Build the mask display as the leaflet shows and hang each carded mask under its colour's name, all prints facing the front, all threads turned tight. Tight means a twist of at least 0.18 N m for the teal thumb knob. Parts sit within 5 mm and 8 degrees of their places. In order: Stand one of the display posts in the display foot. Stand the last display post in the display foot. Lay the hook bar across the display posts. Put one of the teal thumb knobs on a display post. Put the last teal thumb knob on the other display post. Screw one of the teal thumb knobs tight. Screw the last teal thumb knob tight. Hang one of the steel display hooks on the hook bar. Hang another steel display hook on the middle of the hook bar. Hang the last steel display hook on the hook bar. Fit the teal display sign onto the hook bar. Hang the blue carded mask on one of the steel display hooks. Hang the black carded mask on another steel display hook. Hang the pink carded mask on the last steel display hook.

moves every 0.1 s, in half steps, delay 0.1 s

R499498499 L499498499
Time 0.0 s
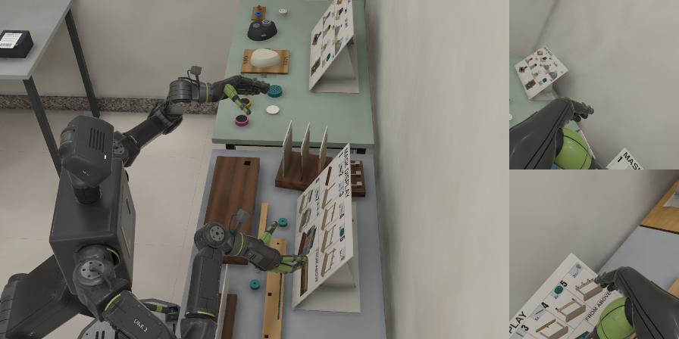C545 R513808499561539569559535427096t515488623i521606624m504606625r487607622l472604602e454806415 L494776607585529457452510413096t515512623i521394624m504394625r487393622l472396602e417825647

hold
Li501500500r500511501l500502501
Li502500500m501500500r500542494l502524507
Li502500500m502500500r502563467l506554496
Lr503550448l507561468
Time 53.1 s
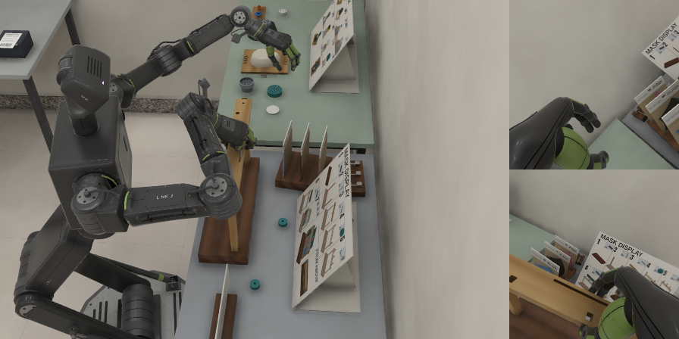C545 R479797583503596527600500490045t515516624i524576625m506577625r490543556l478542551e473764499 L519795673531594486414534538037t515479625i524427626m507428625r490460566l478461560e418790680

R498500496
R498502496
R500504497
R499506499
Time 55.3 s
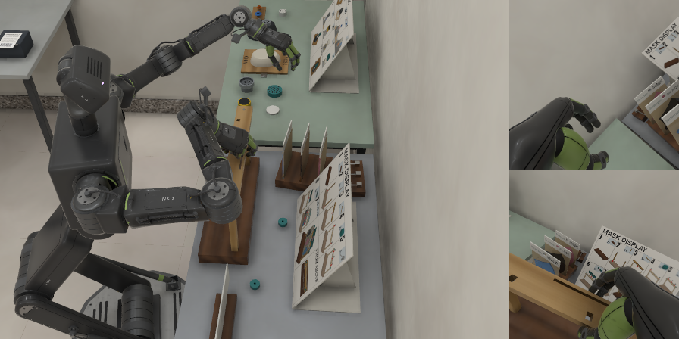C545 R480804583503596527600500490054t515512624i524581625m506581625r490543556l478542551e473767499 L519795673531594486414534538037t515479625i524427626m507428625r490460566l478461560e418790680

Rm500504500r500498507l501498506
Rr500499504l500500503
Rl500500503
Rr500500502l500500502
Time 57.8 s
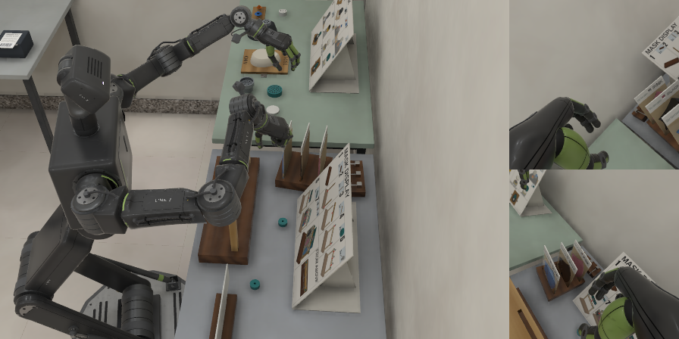C545 R509803579484598511590510543045t515517624i524577625m506578625r490540566l479539559e472765490 L519795673532594486414535538037t515479625i524427626m507428625r490460566l478461560e418790680

R554570444497464500500
R550572443497464497500
R545578443498462493500
R539582443500462492500
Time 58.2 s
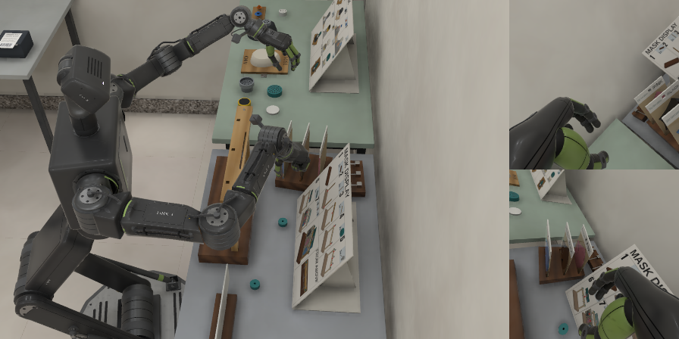C545 R518818569484598506577509563046t515517624i524577625m506577625r490540566l479539559e471778483 L519795673532594486414534538037t515479625i524427626m507428625r490460566l478461560e418790680

R528588447500464489500
R515594451501466487500e486550471
R500596459501466484500
R486596465499468483500
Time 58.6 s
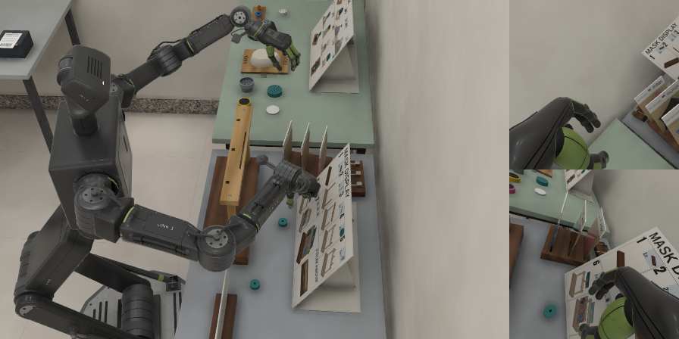C545 R523841557493600502555502583046t515517624i524577625m506577625r490540566l479539559e468789476 L519795673531594486414534538037t515479625i524427626m507428625r490460566l478461560e418790680

R474590478499472486500
R473576494500478489500
R476558526498486493500
R482544554498494496500
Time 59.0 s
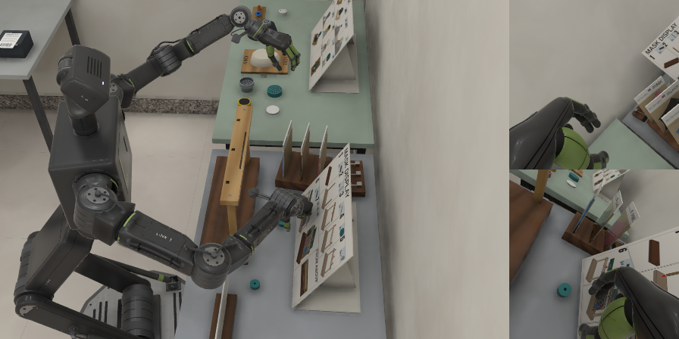C545 R518856558500600501544499590046t515517624i524577625m506577625r490540566l479539559e465799475 L519795673531594486414534538037t515479625i524427626m507428625r490460566l478461560e418790680

R488530560
R492520547e510510542
R495506526e507498522
hold
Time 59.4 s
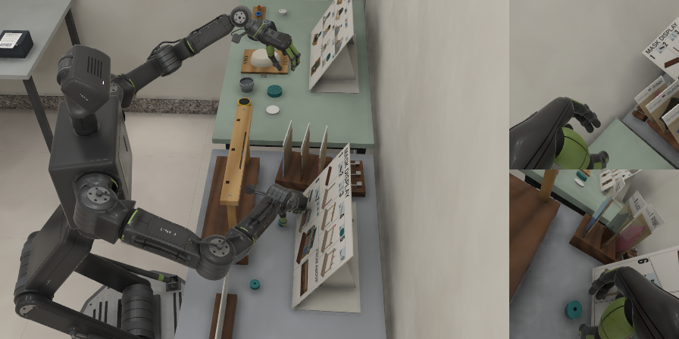C545 R517861568500600500543500590046t515517624i524577625m506577625r490540566l479539559e467801483 L519795673531594486414534538037t515479625i524427626m507428625r490460566l478461560e418790680

R497496497
hold
R497502497
R490512499
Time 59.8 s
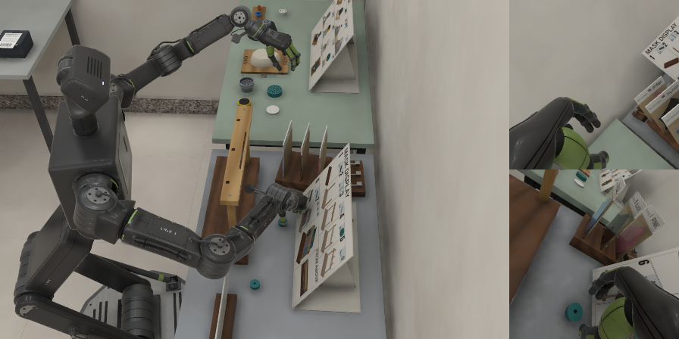C545 R517861568501600500543499590046t515517624i524577625m506577625r490540566l479539559e467801483 L519795673532594486414534538037t515479625i524427626m507428625r490460566l478461560e418790680

R482524499501498501500
R480530498
R483526498t500505500i500495500m500495500
R487516499
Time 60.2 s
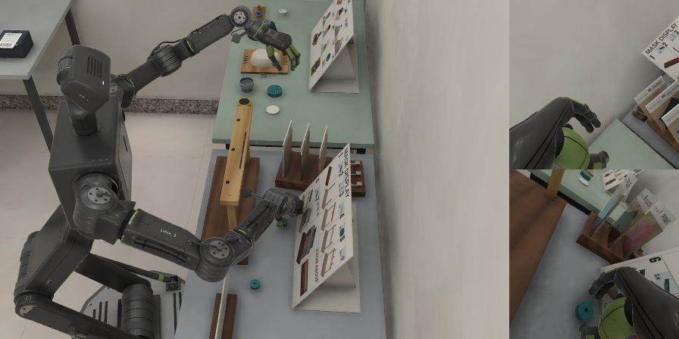C545 R513867568500600501542499591044t515517624i524576625m506576625r490540566l479539559e466804482 L519795673531594486414534538037t515479625i524427626m507428625r490460566l478461560e418790680

R493504499t500505500i500495500m500495500
Rt500504500i500499500
R497498497t500499500
Rt500504499i500497500m500497499l500500499
Rt500504500i500496500m500495500l500500501
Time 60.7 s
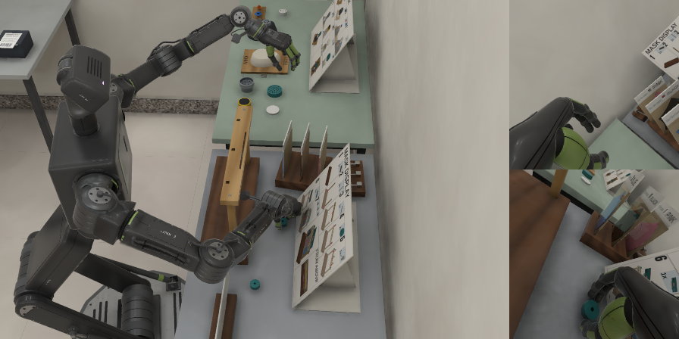C545 R513868568500600501543499591035t515522624i524572625m506571625r490540566l479539559e465804482 L519795673531594486414534538037t515479625i524427626m507428625r490460566l478461560e418790680

Ri500495500m500495500l500500501
Rt500503500i500495500m500496500
Rt500504500i500495500m500495500
Rt500499500i500495500m500499500
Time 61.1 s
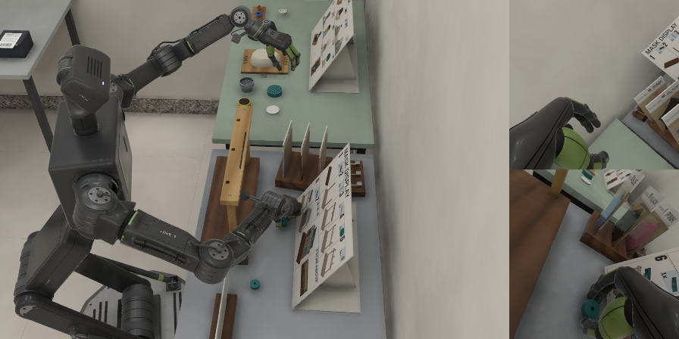C545 R513868568500600501542499591025t515526624i524566625m506566625r490540566l479539560e465804482 L519795673531594486414534538037t515479625i524427626m507428625r490460566l478461560e418790680

Rt500501500i500499500
R499498499t500507498i500498499m500498498l500500499
Rt501513497i499497499m500495498r500500497l500500497
Rt501509498i499497499m500496499l501500497
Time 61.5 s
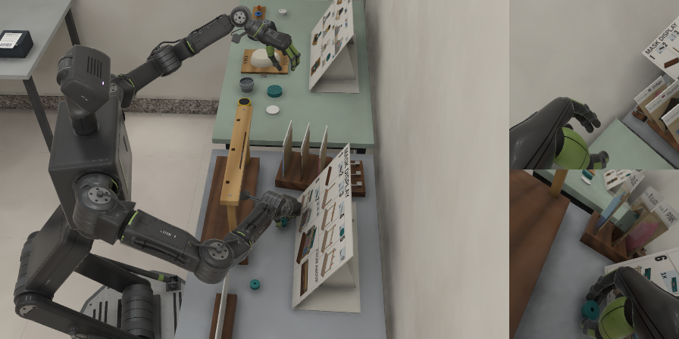C545 R513868568500600501542499591023t515527624i524565625m506566625r490540565l479539559e465804482 L519795673531594486414534538037t515479625i524427626m507428625r490460566l478461560e418790680

R500496497t501509498i499496499m500495499r500500497
R507482498r500500497l501501497
R514468497
R517464497t500509498r500500497l500500498
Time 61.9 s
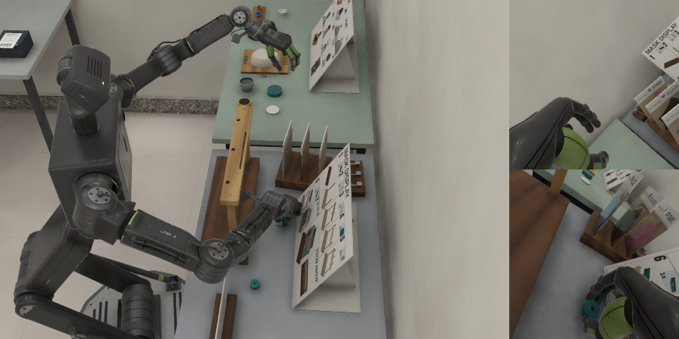C545 R514866568500600501542499591022t516527624i524565625m506565625r490540561l479540556e466803482 L519795673531594486414534538037t515479625i524427626m507428625r490460566l478461560e418790680

R518466495r500500497l500500498
R511478497
Rr499501498l500501498
R499496499
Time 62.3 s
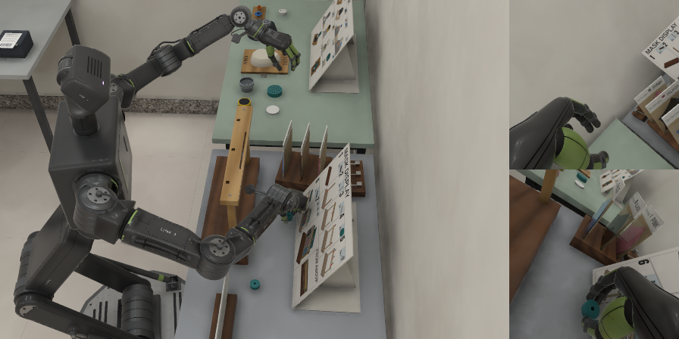C545 R517861568500600501542499591022t515527624i524565625m506565625r491540558l479540553e467801482 L519795673531594486414534538037t515479625i524427626m507428625r490460566l478461560e418790680

hold
R500494500r500501499l500501499
R507480504501500499500
R517458508503500497500
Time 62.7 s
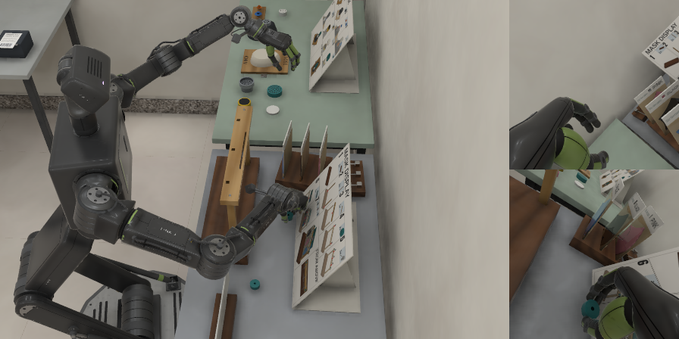C545 R517860568500600501542499591022t515527624i524565625m506565625r490541557l478541552e467800483 L519795673531594486414534538037t515479625i524427626m507428625r490460566l478461560e418790680

R529434513504500496500r500501499l500501499
R538418518504500496500e515464525
R540408521505500494500e518456530
R542404522507500493500e515456531
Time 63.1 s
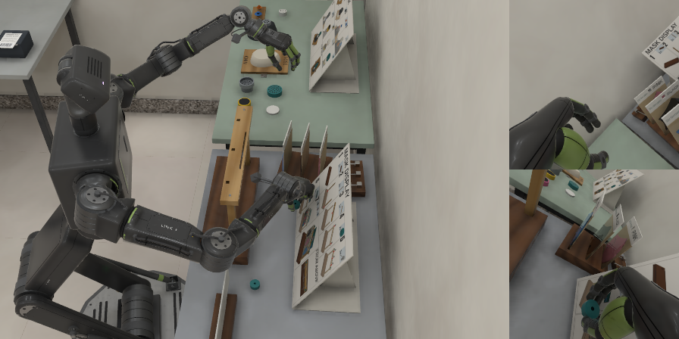C545 R525845572503600504542495591022t515527624i524565625m506565625r490542556l478542551e470793487 L519795673531594486414534538037t515479625i524427626m507428625r490460566l478461560e418790680

R541402524507500493500
R539402523507500493500
R535400524508500491500
R534400526508500491500
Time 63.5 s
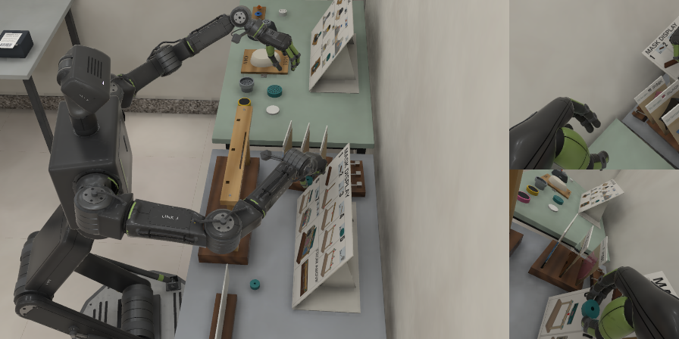C545 R534824578509599509542488590022t515527624i524565625m506565625r490542556l478542551e473784494 L519795673531594486414534538037t515479625i524427626m507428625r490460566l478461560e418790680

R529398527508500488500
R522400529508500488500
R510400531511500488500e501454531
R496402537512498487500e500456524
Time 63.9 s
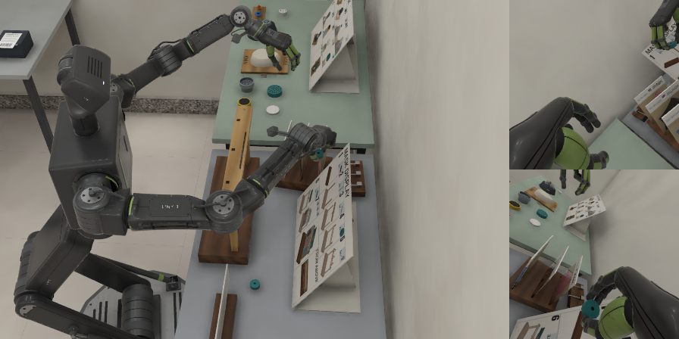C545 R540800586517597516540478589022t515527624i524565625m506565625r490542556l478542551e474775502 L519795673531594486414534538037t515479625i524427626m507428625r490460566l478461560e418790680

R469412542512498487500e499462507
R444426546510500490500e499470499
R422448545507500493500e500476494
R408470546e498480496
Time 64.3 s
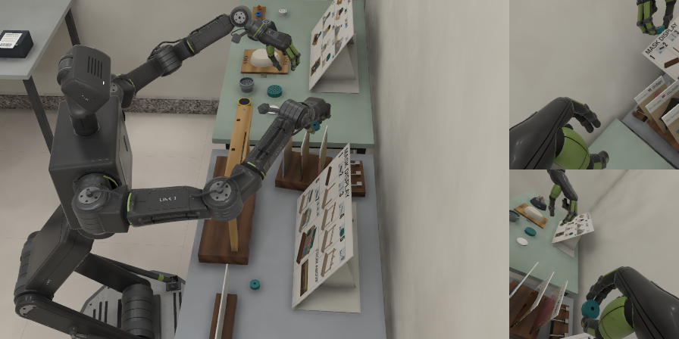C545 R533785595524595522537470588022t515527624i524565625m506565625r490542556l478542551e473767501 L519795673531594486414534538037t515479625i524427626m507428625r490460566l478461560e418790680

R403486546499500501500
R403494546496500504500t500511497i500495498m500494497r500501500
R404498550493500507500t500512497i499494498m500493497
R404502553490498510500t500513496
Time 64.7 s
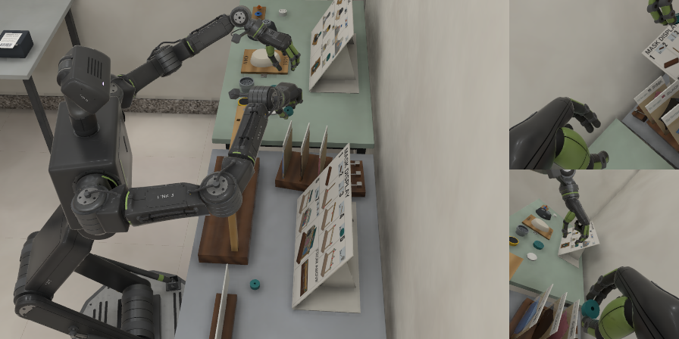C545 R512783606523595521538472588022t515528624i524564625m506565625r490543556l478542551e472763504 L519795673531594486414534538037t515479625i524427626m507428625r490460566l478461560e418790680

R407506556488498513500t500513497
R412510560488500516500e487476570
R422514567485500519500e478466583
R436518566482498519500t500509498i500497500m499495499e468458588
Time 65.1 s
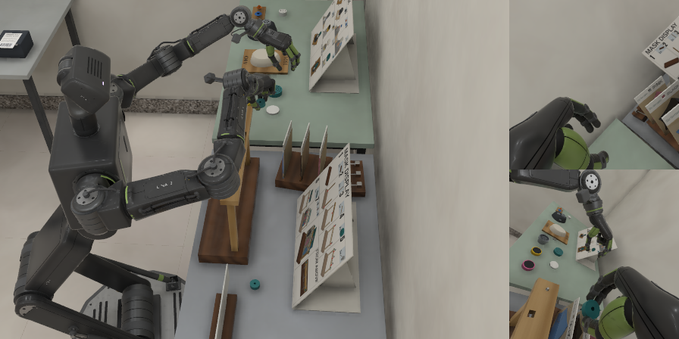C545 R492785619512599512540484590022t515528624i523564625m507565625r490543556l478542551e470757519 L519795673531594486414534538037t515479625i524427626m507428625r490460566l478461560e418790680

R455524554485498516500e469470578
R475528536489498512500i500496499e478496559
R489534517t500510498m500494498
R497534503500500503500t500512497i499494498m500493497
